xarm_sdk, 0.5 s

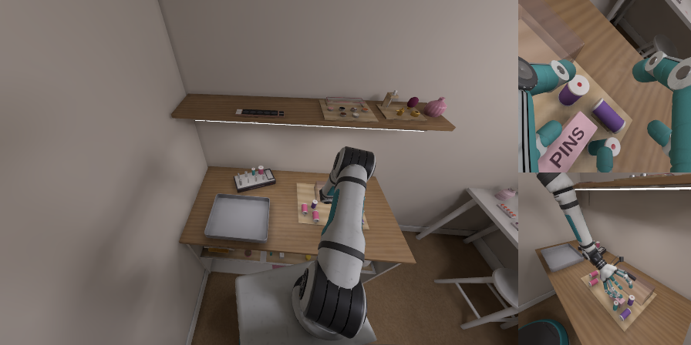R 483 -487 928, -2 -84 -54, -95 19 -26, 92, tips 0 -54 146, 51 -17 146, 31 44 146, -31 43 146, -51 -16 146. Base. Camera 21 169 1823, 67 -13 -73, -19 -98 0
arm.set_servo_cartesian([483.1, -486.8, 928.1, -154.4, -53.0, -122.3])
arm.set_gripper_position(493)
arm.move_thumb(0.0, -54.3, 146.2)
arm.move_index(50.8, -16.8, 146.3)
arm.move_middle(31.4, 43.7, 146.3)
arm.move_ring(-31.3, 43.2, 145.9)
arm.move_little(-51.2, -16.2, 146.0)
base.move(0.0, 0.0, 0.0)

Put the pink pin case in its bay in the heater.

arm.set_servo_cartesian([482.6, -484.9, 909.1, -154.5, -53.0, -122.9])
arm.set_gripper_position(495)
arm.move_thumb(0.0, -54.0, 146.3)
arm.move_index(51.2, -17.0, 146.3)
arm.move_middle(31.5, 44.0, 146.4)
arm.move_ring(-31.5, 43.5, 146.0)
arm.move_little(-51.5, -16.3, 146.0)
